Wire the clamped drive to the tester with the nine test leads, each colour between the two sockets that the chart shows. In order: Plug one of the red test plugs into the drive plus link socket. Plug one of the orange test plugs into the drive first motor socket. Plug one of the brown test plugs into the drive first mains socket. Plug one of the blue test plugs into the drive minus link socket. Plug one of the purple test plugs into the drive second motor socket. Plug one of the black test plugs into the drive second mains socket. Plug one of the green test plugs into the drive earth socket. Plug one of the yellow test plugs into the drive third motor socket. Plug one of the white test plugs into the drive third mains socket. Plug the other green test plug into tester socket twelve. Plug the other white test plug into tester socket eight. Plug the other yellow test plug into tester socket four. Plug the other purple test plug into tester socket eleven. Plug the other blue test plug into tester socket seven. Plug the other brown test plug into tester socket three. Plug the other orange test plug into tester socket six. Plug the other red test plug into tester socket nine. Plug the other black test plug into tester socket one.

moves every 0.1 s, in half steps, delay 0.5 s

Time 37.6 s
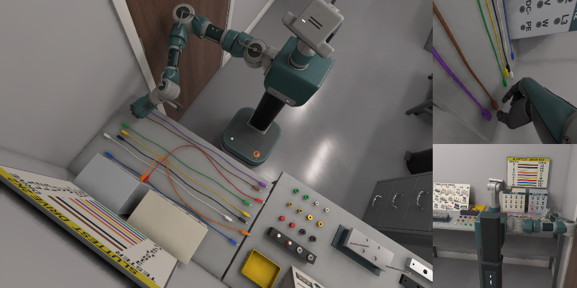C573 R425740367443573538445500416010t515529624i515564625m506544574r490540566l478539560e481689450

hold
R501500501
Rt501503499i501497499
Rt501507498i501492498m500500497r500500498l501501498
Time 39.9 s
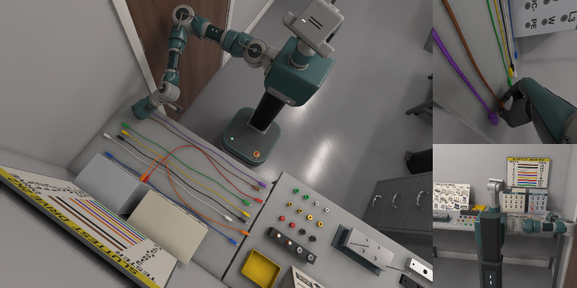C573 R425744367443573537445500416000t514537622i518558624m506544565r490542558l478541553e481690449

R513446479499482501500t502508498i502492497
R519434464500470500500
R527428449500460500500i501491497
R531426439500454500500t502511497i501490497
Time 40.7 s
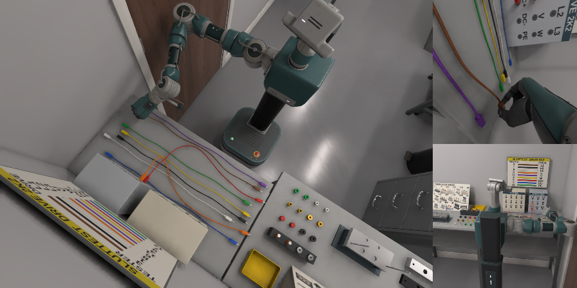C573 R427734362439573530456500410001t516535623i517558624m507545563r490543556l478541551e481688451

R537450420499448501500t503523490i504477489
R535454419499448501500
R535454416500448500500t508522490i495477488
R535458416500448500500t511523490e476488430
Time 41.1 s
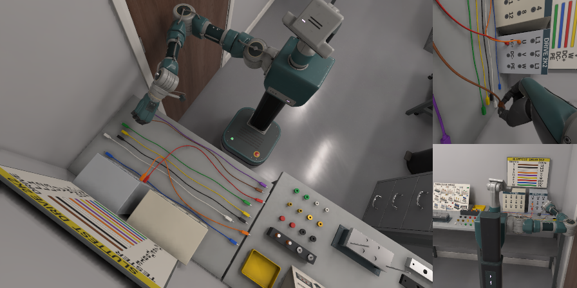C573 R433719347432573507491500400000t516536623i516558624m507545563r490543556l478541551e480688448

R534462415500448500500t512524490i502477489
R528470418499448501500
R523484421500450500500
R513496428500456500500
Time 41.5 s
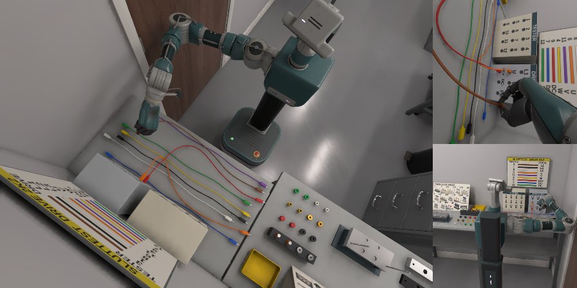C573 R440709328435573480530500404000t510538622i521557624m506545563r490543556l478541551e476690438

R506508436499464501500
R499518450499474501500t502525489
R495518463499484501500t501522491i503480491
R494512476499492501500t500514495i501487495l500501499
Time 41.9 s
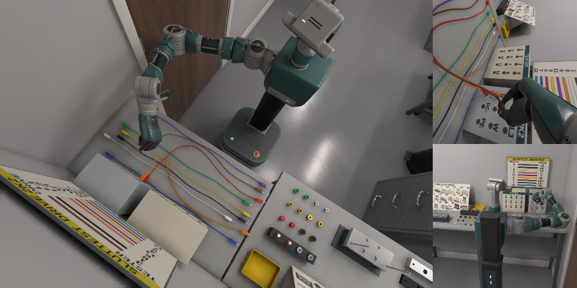C573 R447701309448574457563500423000t517536623i517557624m506545563r490543556l478541551e471689421

R498508487t500510497i501491497
R498502496
R501500499500500500500l501500500
hold
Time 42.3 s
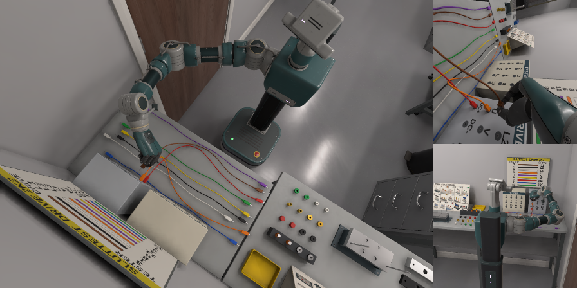C573 R448703294461574445582500443000t519536624i517557625m506545563r490543556l478541551e471692405

hold
hold
R501496501501496501500
R500494500501492501500t499511496
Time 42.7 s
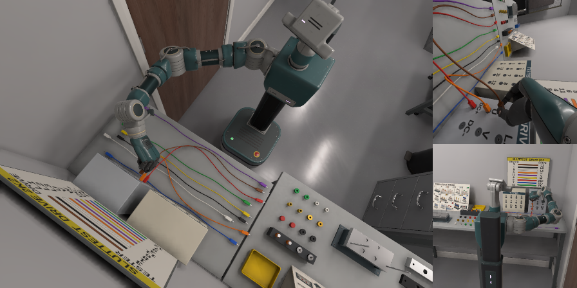C573 R447705291463574443584500446001t518535624i516558625m506545563r490543556l478542550e471693401

R498492496500490500500
R498492493500490500500
R497494492
R497496492
R498498493
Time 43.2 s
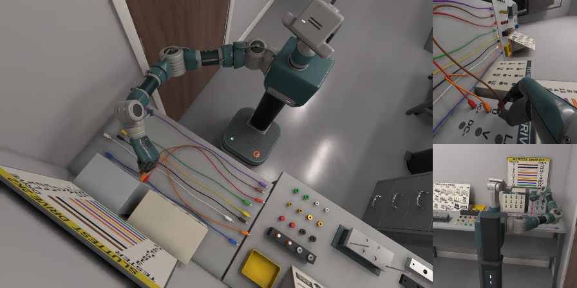C573 R447705291464574443585500447001t518535624i516558625m506545563r490543556l478542550e471692400

R500498494
Rt500513496i502486495
Rt500516495i503484494
Rt500518493i503481492
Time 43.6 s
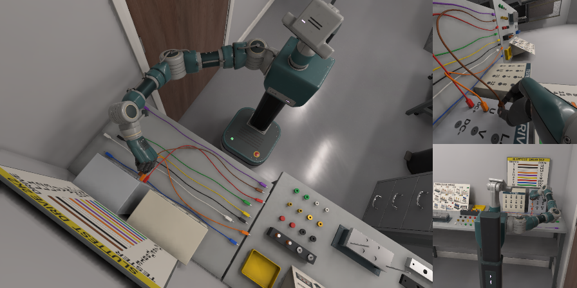C573 R446704289468574441588500452001t516536624i516558625m507545563r490543556l478542550e471692396

Rt500521491i504479490
R501500499t501526488i505473487
R500500497t502527487i506472486
R498500496t501527487
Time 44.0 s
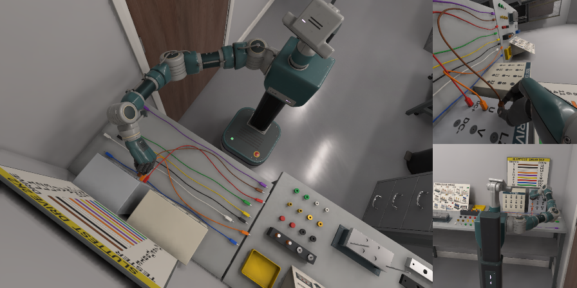C573 R445704288468574441588500452000t517536624i516558625m507545563r490543556l478542550e472691394

R498500493t501527487
R495500490
R494500489
R494500486
R492500485
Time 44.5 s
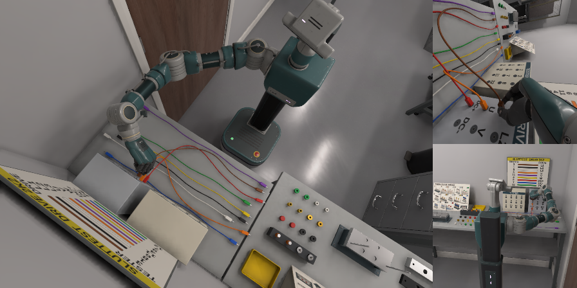C573 R445704288468574441588500452000t517537623i516558625m507545563r490543556l478542550e472691394

R491500486
R491500486
R494500489
Rt498526488
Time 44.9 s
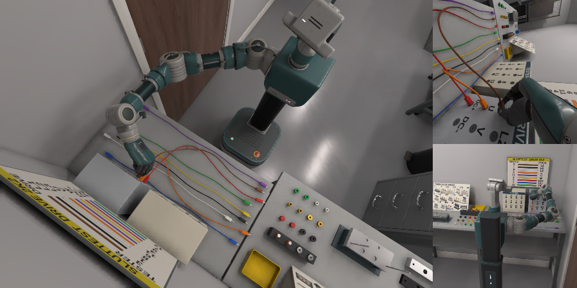C573 R444704287468574441588500453000t517538623i516558625m507545563r490543556l478542550e472691392

hold
R500500494
R504500501
R506500505t497526488i506471485
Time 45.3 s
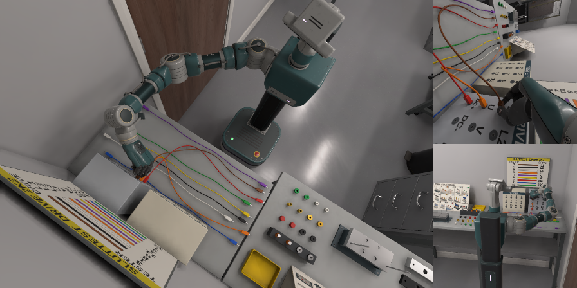C573 R443704286468575441588500453000t518538623i516558625m507545563r490543556l478542550e473691390

R507500507500500500500
R507498507
Rt499524489i505474487
Rt500526488i506472486
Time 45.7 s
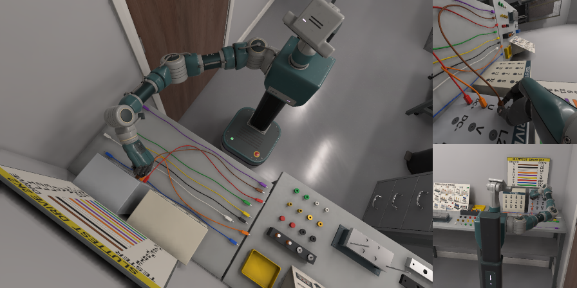C573 R443704286468574441588500453000t518538623i516558625m507545563r490543556l478542550e473691390

Rt501527487i506471485
Rt500521491i504477490
Rt500507498i502492498
Rt500499500i499500500
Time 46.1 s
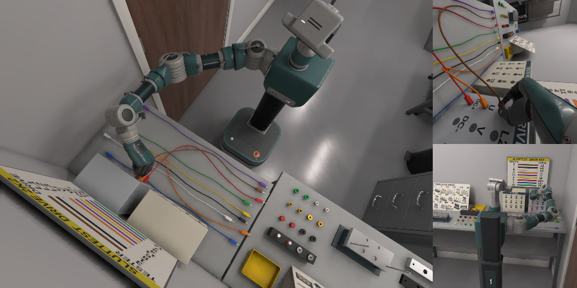C573 R444704287468574441588500452000t515537623i516558625m507545563r490543556l478542550e472691392

Rt500498500i499501499
Rt500498500i499501499
Rt501499500i500502500
Rt501498500i500502500
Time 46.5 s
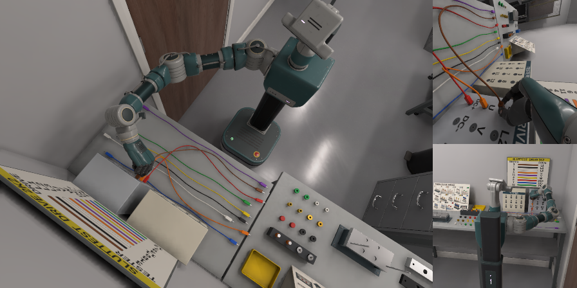C573 R444704287468574441588500452000t515537623i517559625m506545563r490543556l478542550e472691392

hold
R504498501t500497500m500499504r500498504l500498503e499492499
R504492504i499501500r500499503l500499503
R508484510m500499508r500498507l501498505
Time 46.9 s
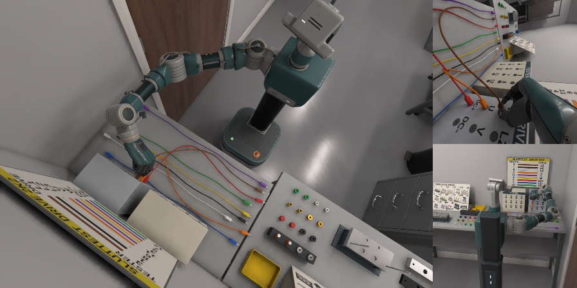C573 R444704287468574441588500453004t515534624i516561625m507545563r490543556l478542550e472691393

R515476525500506500500t500499501r500499505l500499503
R519470541500516500500i500501501m500501504r500500504
R519474563500528500500m500500502r500500502l500500502
R513486576500538500500m500500502r500500502
R494500578500546500500
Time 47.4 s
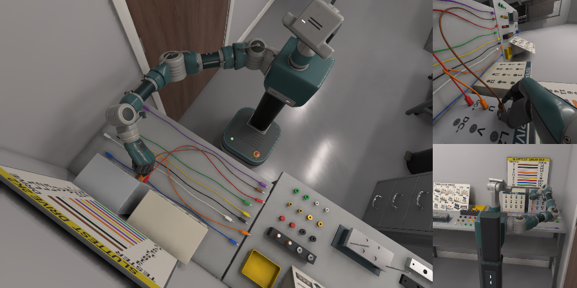C573 R444704287468574441588500453007t515531624i516563625m507544566r490542559l478541553e472690393

R473512572500550500500m500500502r500499501l500500502
R450522562500552500500
R432528555500552500500
R421532550500552500500l501499501
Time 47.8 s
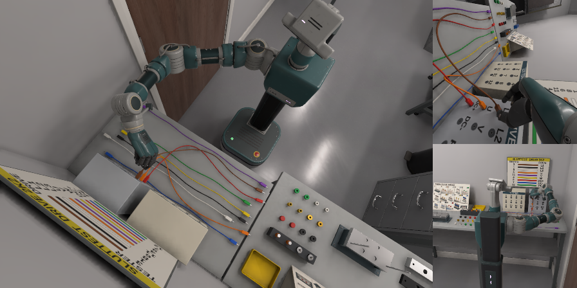C573 R447698296461574445582500443009t515530625i515564626m507544572r490541564l478540556e470689404

R416534548499554501500
R415536544499554501500e502500513
R417540536500552500500
R423544523500552500500
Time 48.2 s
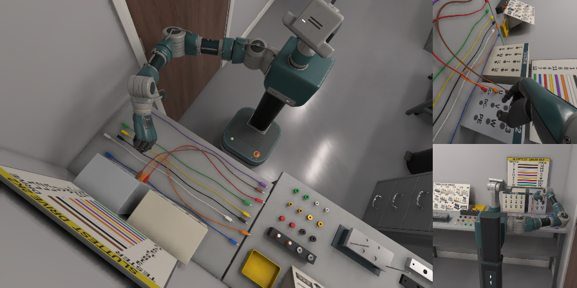C573 R440700312444574463556501417009t515530625i515564626m507543574r490540566l478540559e471689423

R434554508500552500500
R446558492500548503500
R454558480500544503500
R464558471500540500500
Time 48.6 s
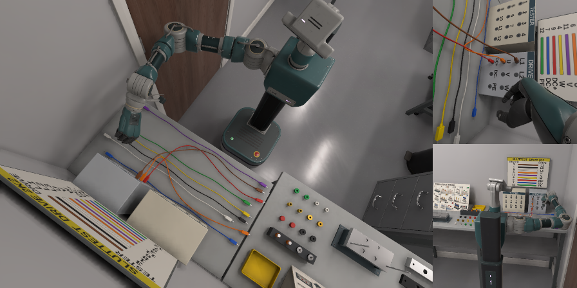C573 R421708323434574487520500402009t515530625i515564626m507543574r490540566l479539560e473690428

R471556466500536500500
R478554464500532503500
R481548467500528503500e504514423
R489536474500522500500
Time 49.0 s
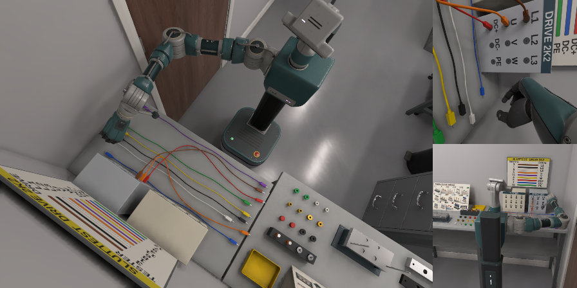C573 R406719327433574512483500401009t515530625i515564626m507543574r490540566l479539560e471693421

R493520483500514500500
R501510493
hold
hold
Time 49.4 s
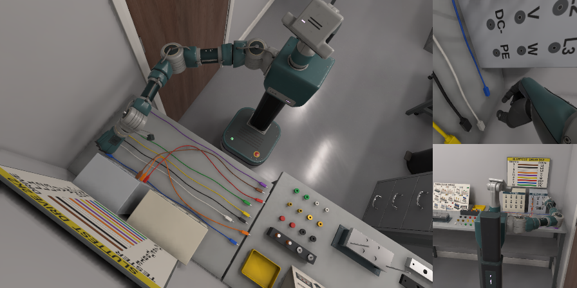C573 R399731321439573529457500410009t515530625i515564626m507543574r490540566l479539560e471698405

hold
R503498500500496500500t500498500i500501500
R504500498500492500500
R504502498500482500500
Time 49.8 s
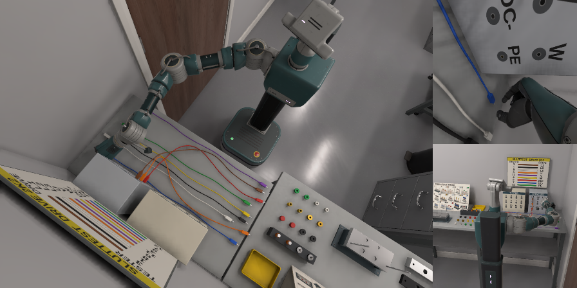C573 R397737318442573536447500415009t515530625i515564626m507543574r490540566l479539560e472699397

R505504497499474501500
R508506497499470501500
R508508497500468500500
R507508495500466500500
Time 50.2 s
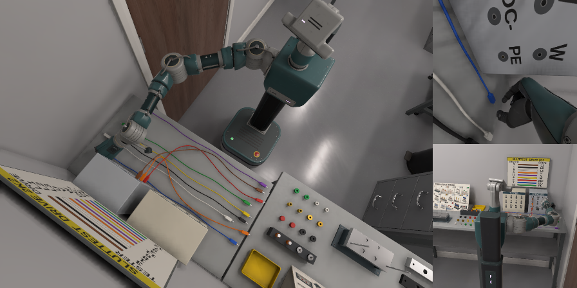C573 R397737318442573535448500415009t515530625i515564626m507543574r490540566l479539560e472699397

R505508497500466500500
R505510497500470500500
R505514497500474500500
R505516497499482501500
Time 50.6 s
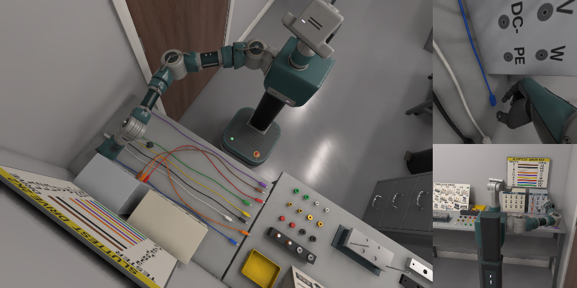C573 R397739317436573525463500407011t515528625i515565626m507543574r490540566l479539560e471699402

R504514501499490501500
R504510501500494500500
R504508501
hold
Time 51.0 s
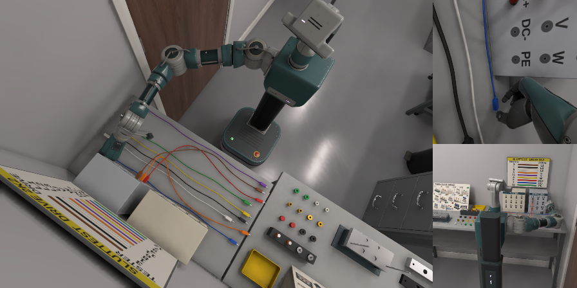C573 R398741315432573509486500401011t515528625i515565626m507543574r490540566l479539560e471700407

hold
hold
Rt500506500i500493500
hold
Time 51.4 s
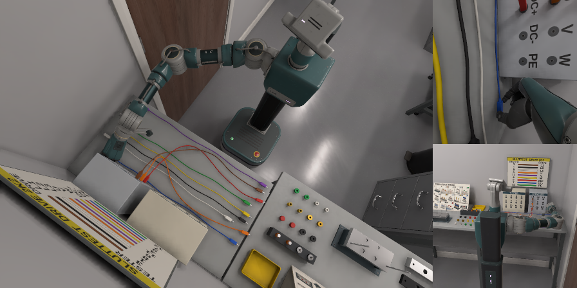C573 R398744314432573503496500400011t515528625i515565626m507543574r490540566l479539560e471701408

Rt501506500i501493500
hold
Rt501510497i502489496m500500499l500500499
Rt502518493i503481492m500500497r500500497l500500497
Rt503525489i505475488l501500497
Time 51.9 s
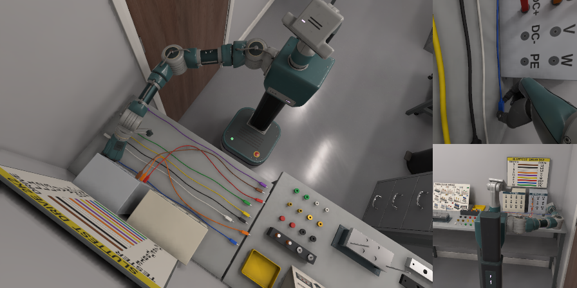C573 R398745314432573503496500400007t515531625i515562626m507543574r490540566l479539560e471701408

Rt502517494i503484494m500500497r500500497
Rt502512496i502489496m500500497r500500497l501501497
Rt503512496m500500497
Rm500500497r500500497l500500498
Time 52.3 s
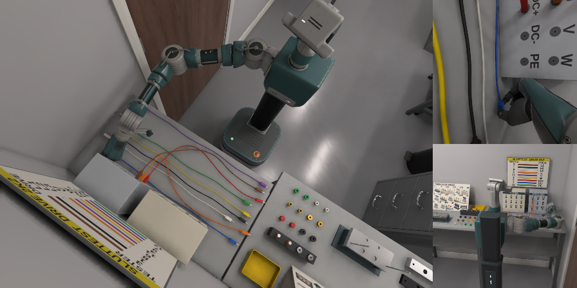C573 R398745314432573502496500400002t515534625i516557626m507543574r490540566l479539559e471701408

Rm500500497r500500497l500500498
R501496501
R497496506m500500497r500501498l500501498
R492494509
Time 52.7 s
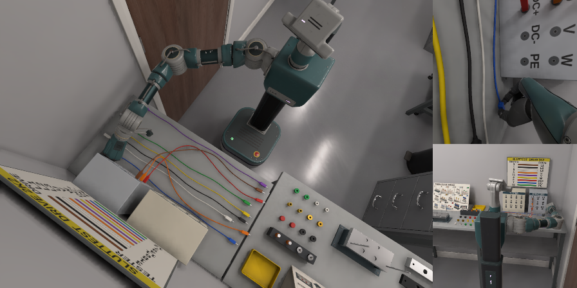C573 R398745314432573503496500400001t514534624i516556625m507544570r490540561l479539555e471701408

R487494515
R483494519t503513496m500501498r499501499l500501499
R480498519
R482500517
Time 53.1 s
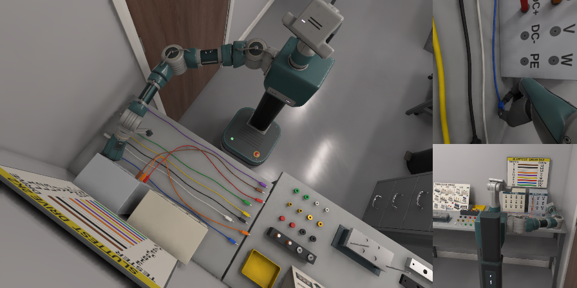C573 R398745314432573503496500400001t514534624i516556625m507544566r491539558l479540553e471701408

R489500512r500502499
R496500507
R502498504
hold
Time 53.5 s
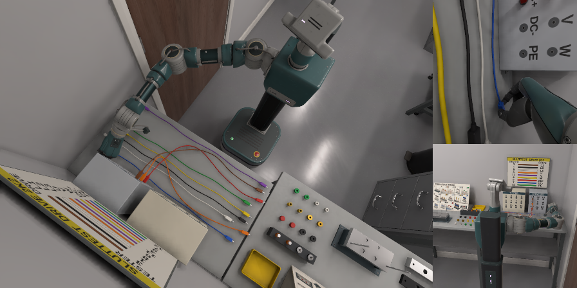C573 R394744318432573503496500400002t515534624i516556625m507544564r490541557l478541551e471701409

hold
R503498500
hold
hold
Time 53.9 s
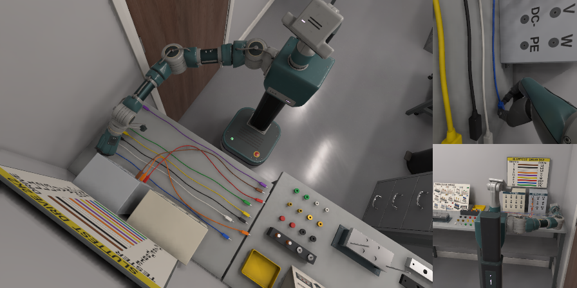C573 R391745320432573503496500400002t515534624i516556625m507545563r490543556l478541551e471701409

hold
hold
hold
Rt502507498i501494498
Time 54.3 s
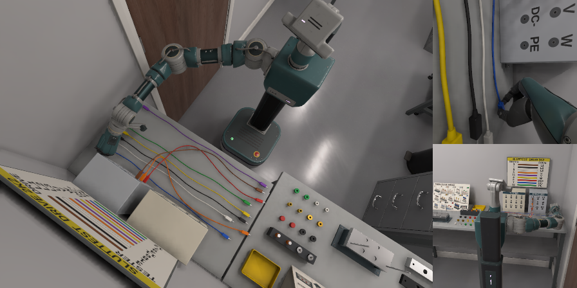C573 R391745320432573503496500400002t515534624i516556625m507545563r490543556l478541551e471701409

Rt500501500i500499500
Rt500499500i500501500
Rt500499500i500501500
Rt500498500i500502500
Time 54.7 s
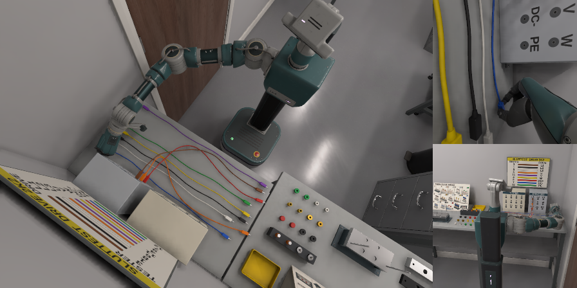C573 R391745320432573503496500400002t515534624i516556625m507545563r490543556l478541551e471701409

Rt500498500i500502500
Rt500497500i500503500
Rt500498500i499504500m500499503r500499502l500499501
Rt500499500m500497504r500499504l500499503
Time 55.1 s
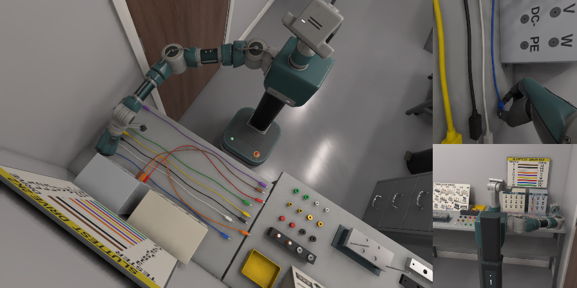C573 R391745320432573503496500400004t515532624i516558626m507545563r490543556l478541551e471701409

Rm500499507r500497505l501497504
R504494501m499500504r500499506l501499505
R504486501m499500503
R506476500500504500500t500501500m500500502r500501503l500500502
